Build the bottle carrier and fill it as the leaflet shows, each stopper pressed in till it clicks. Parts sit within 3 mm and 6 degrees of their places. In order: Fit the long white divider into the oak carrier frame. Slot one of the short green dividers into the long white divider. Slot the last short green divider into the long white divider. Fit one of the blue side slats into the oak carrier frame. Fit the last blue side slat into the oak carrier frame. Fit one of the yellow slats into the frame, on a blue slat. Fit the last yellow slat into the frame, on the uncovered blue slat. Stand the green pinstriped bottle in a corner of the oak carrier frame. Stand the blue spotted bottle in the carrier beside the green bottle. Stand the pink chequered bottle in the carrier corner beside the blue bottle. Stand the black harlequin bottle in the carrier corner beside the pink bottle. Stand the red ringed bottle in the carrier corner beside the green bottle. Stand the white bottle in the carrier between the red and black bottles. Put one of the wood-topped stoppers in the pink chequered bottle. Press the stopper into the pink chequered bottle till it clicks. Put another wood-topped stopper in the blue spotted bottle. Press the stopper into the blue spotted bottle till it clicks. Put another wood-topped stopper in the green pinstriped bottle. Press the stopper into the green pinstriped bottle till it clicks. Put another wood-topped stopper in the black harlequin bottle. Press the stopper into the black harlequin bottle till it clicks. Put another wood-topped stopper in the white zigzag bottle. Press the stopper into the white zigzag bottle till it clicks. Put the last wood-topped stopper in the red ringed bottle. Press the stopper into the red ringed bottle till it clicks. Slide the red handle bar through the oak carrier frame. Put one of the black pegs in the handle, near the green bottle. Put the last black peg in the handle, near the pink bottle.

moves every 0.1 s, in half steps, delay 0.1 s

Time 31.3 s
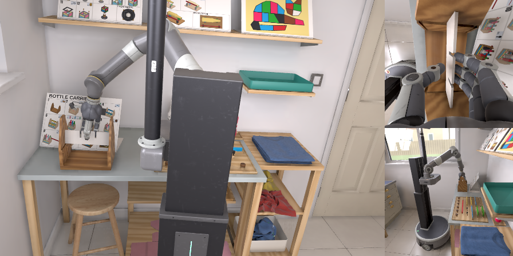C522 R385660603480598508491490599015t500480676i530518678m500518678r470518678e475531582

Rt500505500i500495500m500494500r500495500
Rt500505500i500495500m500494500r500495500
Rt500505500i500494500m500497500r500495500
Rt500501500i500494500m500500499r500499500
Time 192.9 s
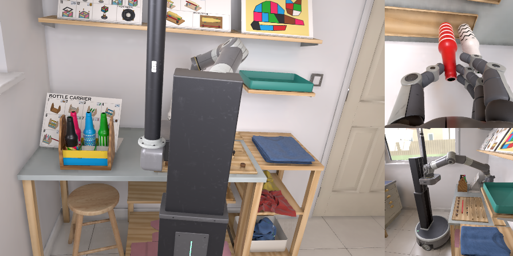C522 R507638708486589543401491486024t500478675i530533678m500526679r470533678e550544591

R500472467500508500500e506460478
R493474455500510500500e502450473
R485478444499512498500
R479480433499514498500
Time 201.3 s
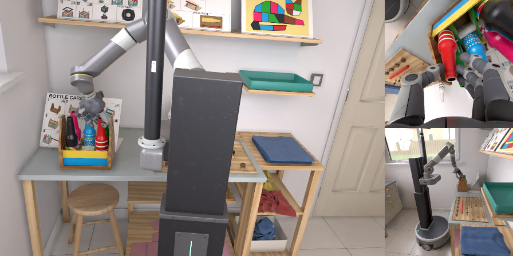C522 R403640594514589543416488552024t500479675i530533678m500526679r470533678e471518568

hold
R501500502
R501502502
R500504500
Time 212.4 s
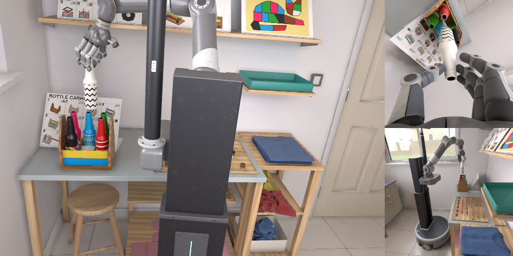C522 R391572600465593508454490412024t500478674i530532678m500525679r470533678e511506570

R486544468497492502500
R491556479497492502500e498522524
R496566485498492501500e499526528
R498572491498492501500
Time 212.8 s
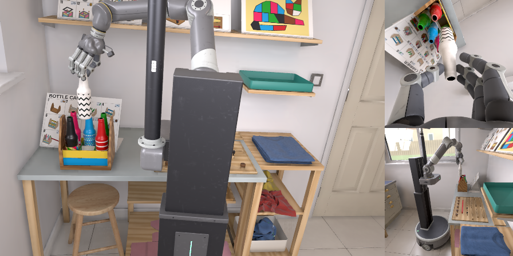C522 R387583593464593504460488409024t500478674i530532678m500525679r470533678e509509573

R500572497498494501500
R501574504500494500500
R500570507500492500500
R500562507500492500500
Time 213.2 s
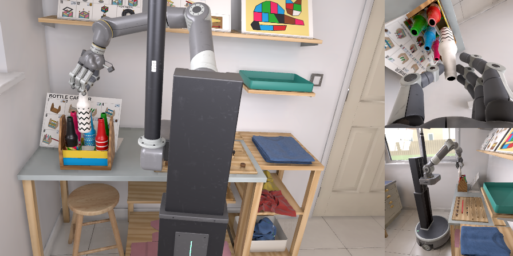C522 R386599592464593501465488407024t500478674i530532678m500525679r470533678e507514579

R500552507500494500500
R502540506501496502500
R501528504501496502500e502520516
R500520503e500518513
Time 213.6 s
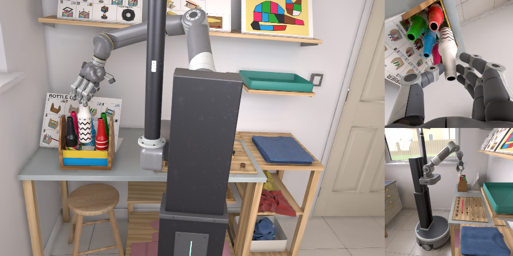C522 R386612594464593500470488405024t500478674i530532678m500525679r470533678e506520584

R501514502e498510507
R500506500e500502503
R502500499
hold
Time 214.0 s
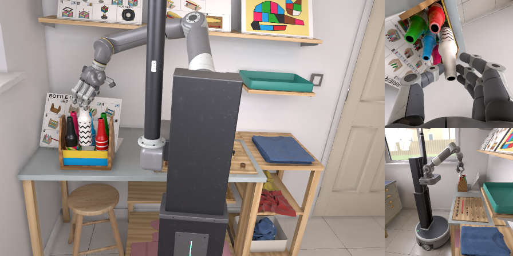C522 R386615594464593499471488405024t500478674i530532678m500525679r470533678e505522586

hold
R500498500
hold
R501500502
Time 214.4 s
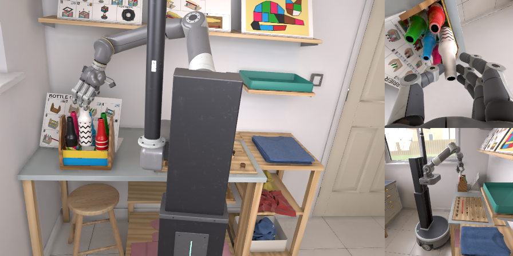C522 R386615594464593500471488405024t500478674i530532678m500525679r470533678e506522586

R501506502
R501512502
R501516502
R501518502502498499500
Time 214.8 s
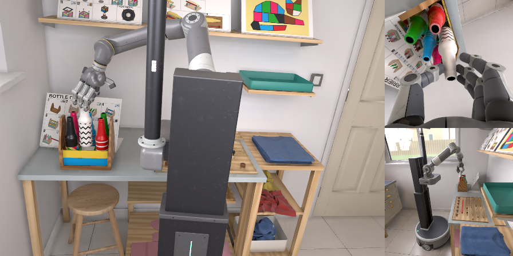C522 R386617594464593500471488405024t500478674i530532678m500525679r470533678e505523586

R501522502
R501528502
R502530503
R501532502503500500500
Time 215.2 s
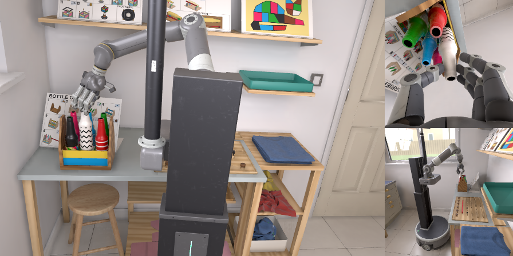C522 R386623595464593500471489405024t500478674i530532678m500525679r470533678e504525587

R500542500
R502550499
R501550502
R501546502
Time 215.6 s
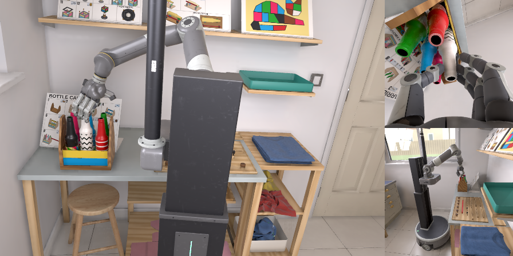C522 R386632595464593501471490405024t500478674i530532678m500525679r470533678e501528589

R502532499
R500518497
R502508499
R502504499
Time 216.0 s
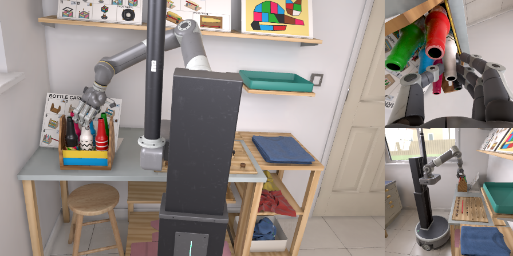C522 R386640595464593501471490405024t500478674i530532678m500525679r470533678e499531590

hold
R500502500
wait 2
Rt500497501m500487496
Rt500499501m500496499
Rt500499500i500501500m500501500r500501500
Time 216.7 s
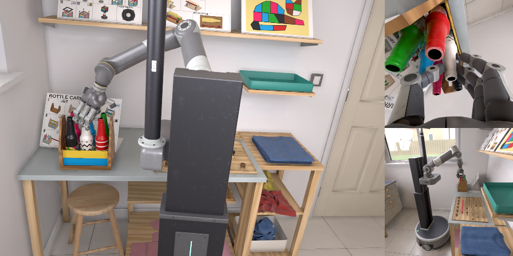C522 R386640595464593501471490405024t500478674i530532678m500525679r470533678e499531590

Rt500500499i500503500m500503500r500503500
Rt500499499i500504500m500504500r500504500
R500498500t500497500i500505500m500505500r500505500
R500490500t500491501i500502500m500507500r500502500
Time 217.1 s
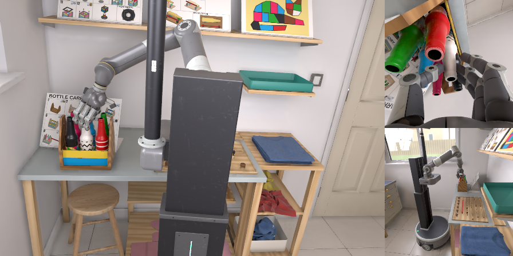C522 R386641595464593501471490405029t500476674i530535678m500528679r470535678e499531590

R500478500t500491501i500498500m500505499r500499500
R501456502i500496500m500502499r500496500e515488494
R508438501r500495500e523478490
R534440502500502500500e541466484
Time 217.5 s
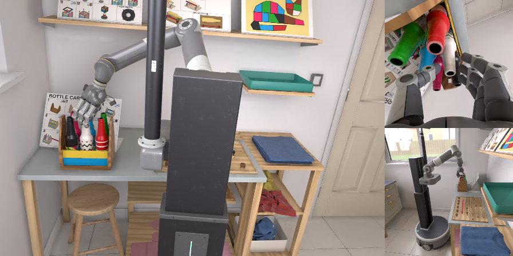C522 R386635595464593501471490405042t500468675i530535678m500533678r470536678e501529589

R564458504502502499500r500498500e561462481
R586482507503500498500e574470482
R597502509
R602518508500498497500
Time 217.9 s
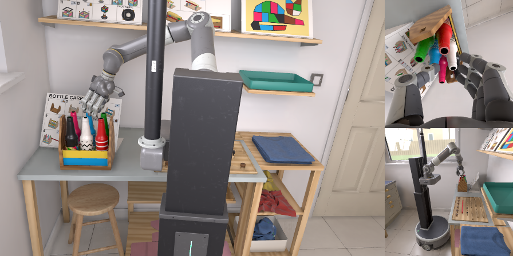C522 R399626596465594503470492405043t500466675i530533678m500533678r470532678e513521585

R599528508
R596536507498496497500
R593542507498494497500
R592548508498494497500
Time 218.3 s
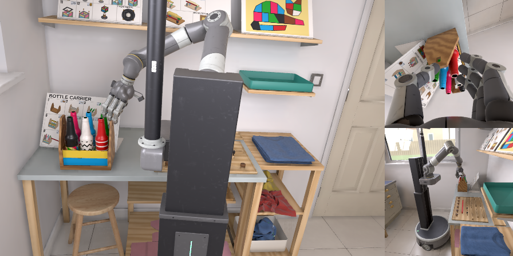C522 R421631598466594503472493404043t500466675i530533678m500533678r470532678e530519582

R590550507496492495500t500499501e561524501
R588552506498492494500e557528502
R586556507496492495500e553526500
R585556506496492495500e550526497
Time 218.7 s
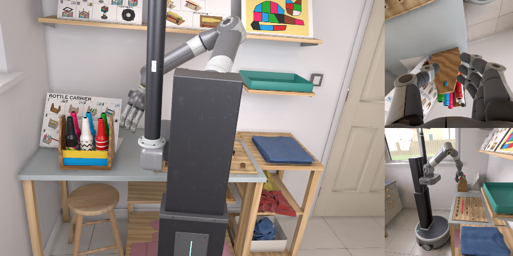C522 R441643599468595499477492403044t500465676i530533678m500533678r470532678e544524581

R586558507496492495500
R585560506496492495500
R582560506498490494500
R580562507498490494500
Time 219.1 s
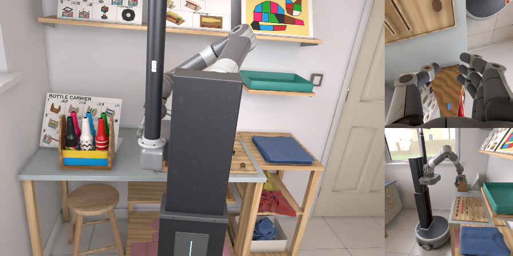C522 R460656600471596494484489402044t500465676i530533678m500533678r470532678e556531581

R578564506496492495500
R575568506496490495500e531542504
R568572506498490494500e522542509
R551570504498492494500e506540515
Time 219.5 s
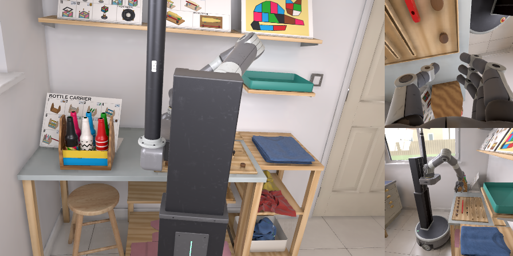C522 R478670602475596490491487401044t500465676i530533678m500533678r470532678e564539581

R530560503498494494500e499536518
R514534502
R506512501
hold
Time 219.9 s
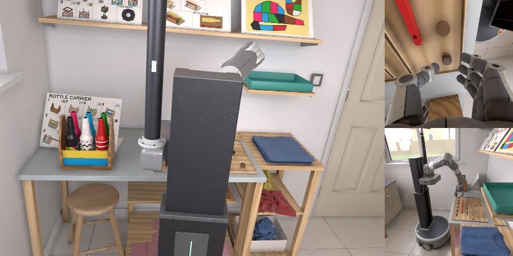C522 R486683602478597487496486401044t500465676i530533678m500533678r470532678e566547583

hold
hold
R500516500
R499530498
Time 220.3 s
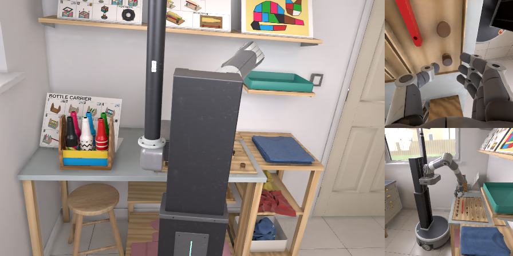C522 R486683602479597487495486401044t500465676i530533678m500533678r470532678e565547584

R499534498501500502500
R500530500
R500518500
hold
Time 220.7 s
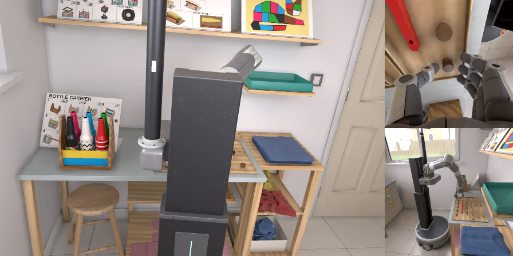C522 R486690602478597488496486401044t500465676i530533678m500533678r470532678e564551586

hold
hold
Rt500510500m500491502
hold
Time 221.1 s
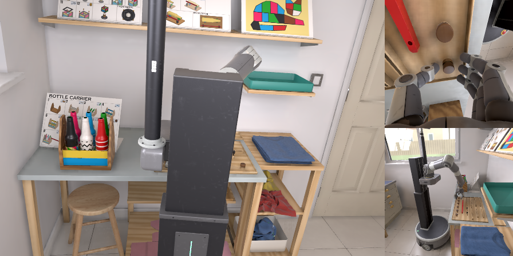C522 R486691602478597488496487401044t500465676i530533678m500533678r470532678e564552587

Rm500490501
Rm500487499
Rm500489498
Rm500489498
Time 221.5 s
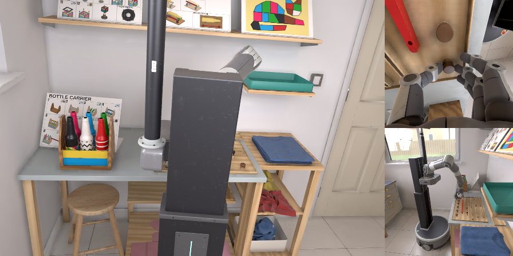C522 R486691602478597488496487401024t500474676i530533678m500521680r470532678e564552587

Rt500503499m500485496
Rt500505498m500484495
R501500502t500507497m500483493
Rt500510496m500483493
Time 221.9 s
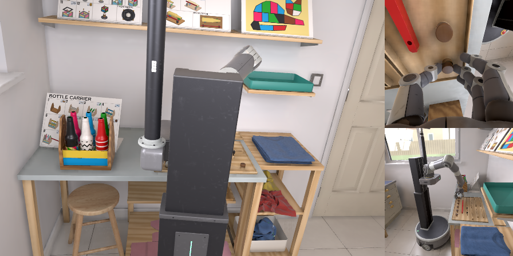C522 R486691602478597488496487401022t500473677i530533678m500518680r470532678e564552587

Rt500512496m500483493
Rt500514496m500483493
R501498502
R500490500
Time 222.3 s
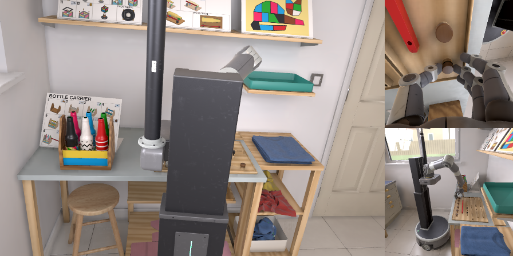C522 R486691602478597488496487401021t500474676i530533678m500518679r470532678e564552586

R500480500
R497462500
R490444500
R471430502e490460487
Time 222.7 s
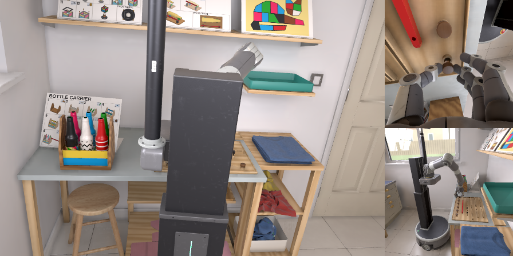C522 R485684602478597488495487401021t500474676i530533678m500518679r470532678e565548585

R448424504e481462495
R434424505499498498500e471468502
R428428504
R424432505
